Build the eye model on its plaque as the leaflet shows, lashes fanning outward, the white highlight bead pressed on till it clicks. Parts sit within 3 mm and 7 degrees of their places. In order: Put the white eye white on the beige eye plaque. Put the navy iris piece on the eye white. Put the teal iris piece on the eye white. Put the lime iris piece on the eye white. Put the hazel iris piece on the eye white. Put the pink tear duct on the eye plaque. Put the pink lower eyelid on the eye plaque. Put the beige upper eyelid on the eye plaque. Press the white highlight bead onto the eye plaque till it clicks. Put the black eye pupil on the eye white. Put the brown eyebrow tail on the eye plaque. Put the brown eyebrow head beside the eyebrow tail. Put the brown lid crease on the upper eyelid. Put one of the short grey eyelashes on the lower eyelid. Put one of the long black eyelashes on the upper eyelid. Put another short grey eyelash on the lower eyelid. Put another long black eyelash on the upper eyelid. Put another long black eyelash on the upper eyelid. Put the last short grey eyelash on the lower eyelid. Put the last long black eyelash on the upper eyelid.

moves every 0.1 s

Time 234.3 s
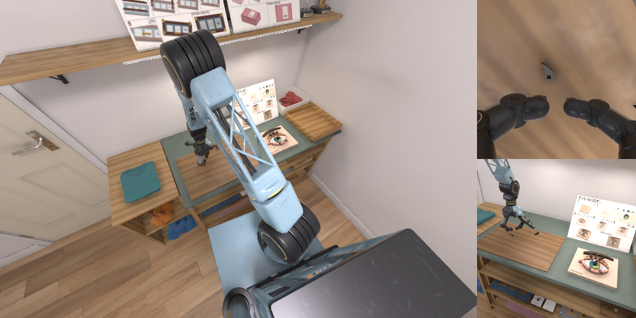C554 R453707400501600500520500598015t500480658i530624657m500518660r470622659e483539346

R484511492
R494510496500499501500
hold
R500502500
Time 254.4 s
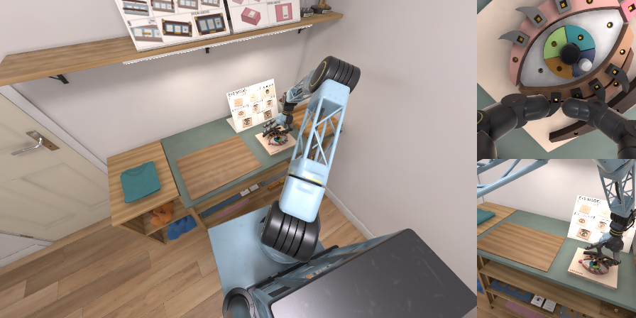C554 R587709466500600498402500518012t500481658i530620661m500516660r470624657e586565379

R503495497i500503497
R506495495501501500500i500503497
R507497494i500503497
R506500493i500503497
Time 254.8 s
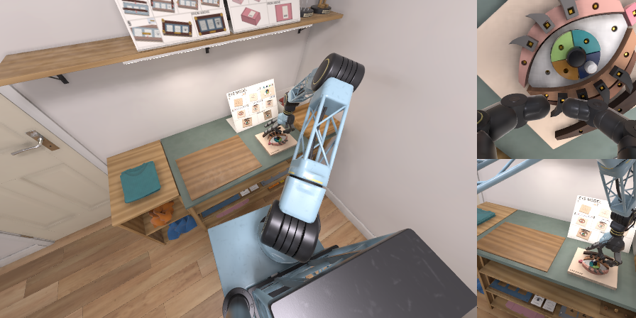C554 R589707464500600500402500519012t500481658i530618663m500516660r470624657e587562377

R505503494i500506494
R503505497
R501505500
R500504501
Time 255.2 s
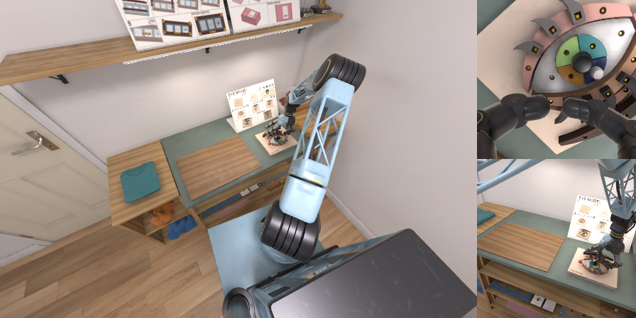C554 R590709463500600500402500519012t500481658i530619662m500516659r470624657e588563377

R500502501
R501501501m500501501
R501500502
R501499503m500502502
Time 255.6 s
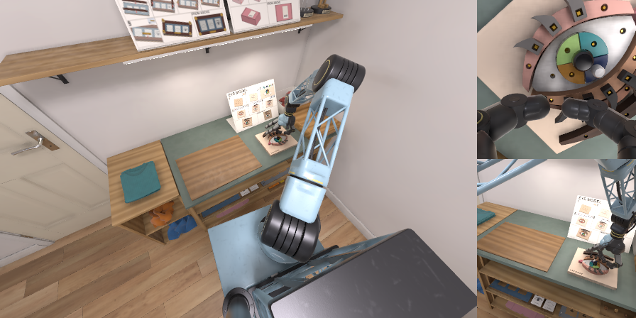C554 R591709464500600500402500519012t500481658i530619662m500516659r470624657e588563377

R500499503
R500498502
R500497502
R500495501
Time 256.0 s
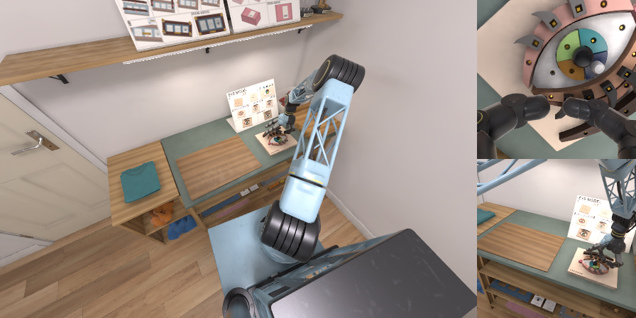C554 R591708465500600500402500519013t500481658i530619662m500517661r470624657e588563378

R500492501
R500488500m500499500
R500485500
R500484500m500499499
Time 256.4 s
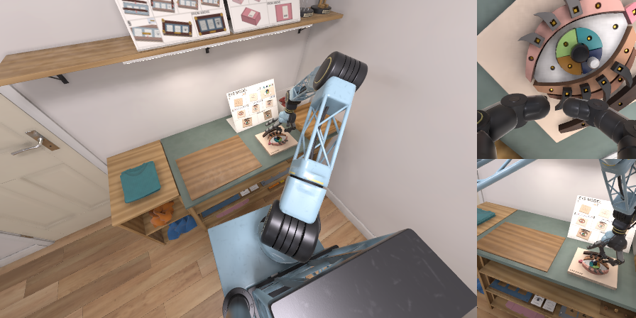C554 R591704465500600500402500519013t500481658i530619662m500517661r470624657e588561376

R500486500
hold
hold
hold
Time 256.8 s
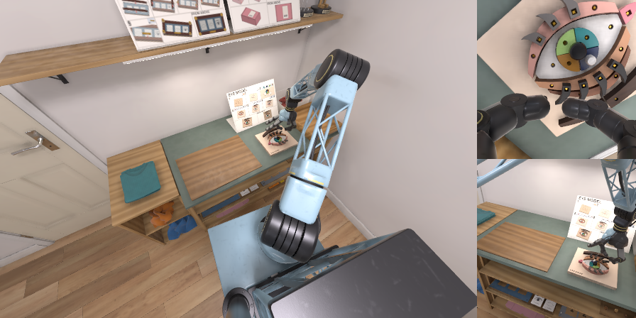C554 R591701465500600500402500519012t500480658i530619662m500516660r470624657e587559375

hold
R500498500t500499500m500502500
R500496500t500495500m500506500
R498491498500501500500t500492500m500509500
R496486496500503500500t500489500m500511500e500490493
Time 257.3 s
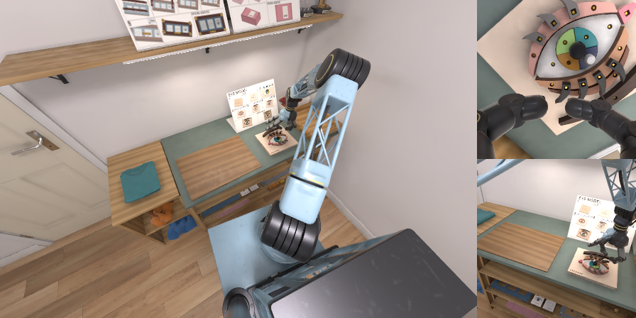C554 R591699464500600500402500520021t500477658i530619662m500521660r470624657e587558374

R491480492500507500500t500488500m500511500
R486476487500512500500t500488502m500511502
R479476481500517500500t500488508m500511508
R474478477500521500500t500489511m500511512
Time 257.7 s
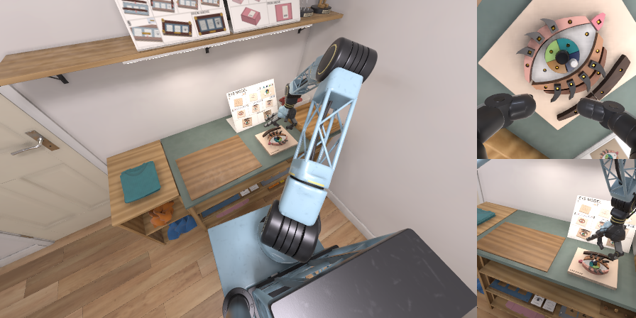C554 R585691460500600500406500534049t500463661i530619662m500535663r470624657e583549370

R474485476499522500500t500489515m500507513
R475491477499521500500t500490511m500511510
R479497481499517500500t500490506m500511506
R485499486500513500500t500490502m500512503
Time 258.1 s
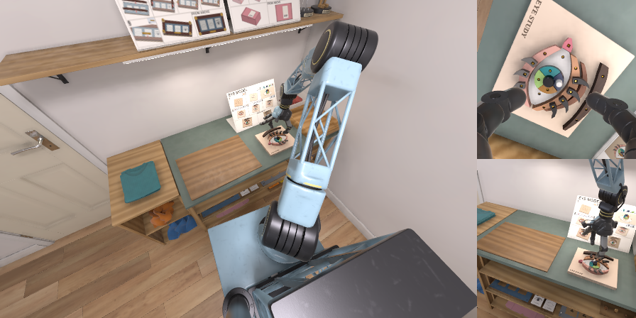C554 R576686451500600500420500560077t500449676i530619662m500549677r470624657e574539365

R491500492500507501500t500489500m500511501
R496500496499503501500t500488500m500511500
R498499498499501500500t500488500m500512500
Rt500488500m500512500
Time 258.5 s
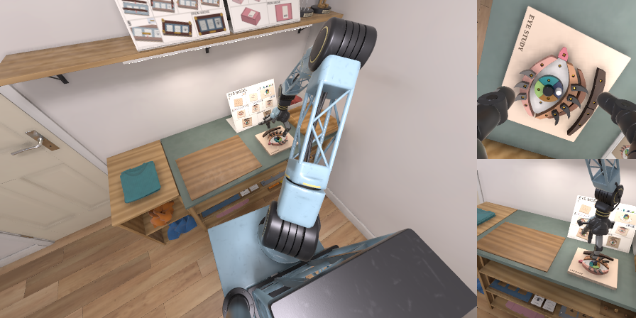C554 R573686448500600500424500565104t500436676i530619662m500563678r470624657e572538364

R499500500t500487500m500512500
Rt500488499m500511499
Rt500488499m500511499
Rt500489500m500511500
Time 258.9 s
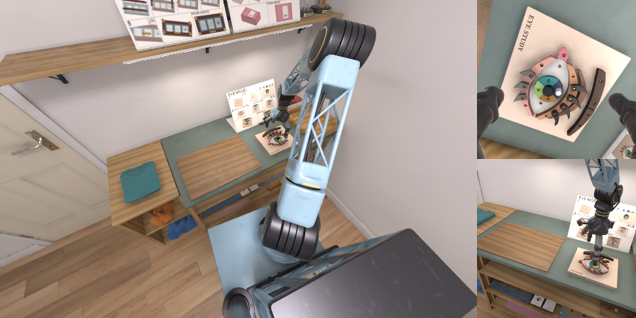C554 R573686448500600500424500565132t500422676i530619662m500577678r470624657e572538364

Rt500488500m500511500
Rt500489500m500509500
hold
hold
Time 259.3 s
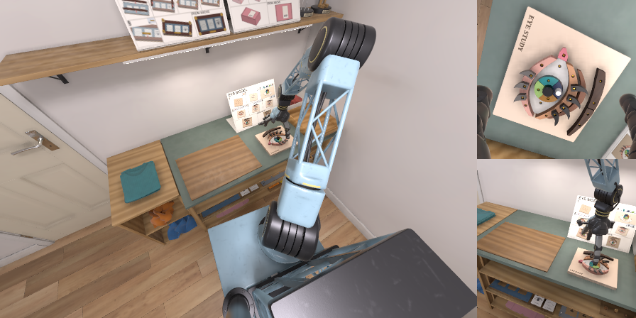C554 R573686448500600500424500565152t500409676i530619662m500590678r470624657e572538364

hold
hold
hold
hold
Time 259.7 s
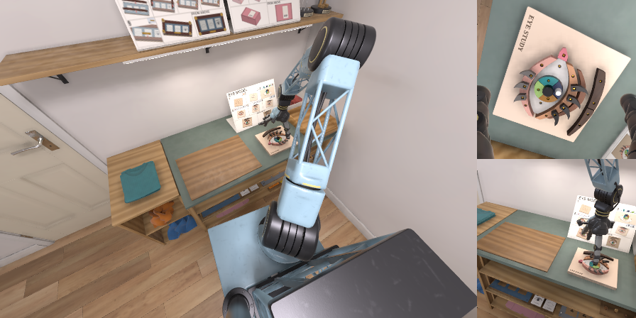C554 R573686448500600500424500565152t500407676i530619662m500591678r470624657e572538364

hold
hold
hold
hold
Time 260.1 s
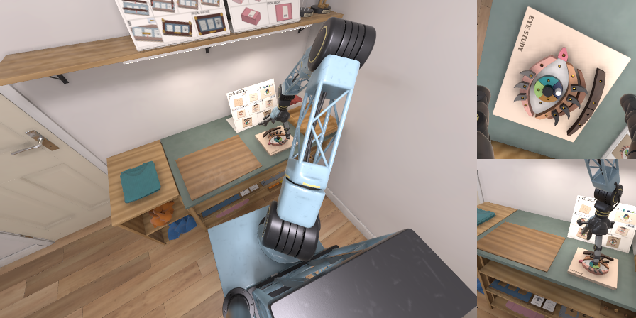C554 R573686448500600500424500565152t500407676i530619662m500591678r470624657e572538364

done
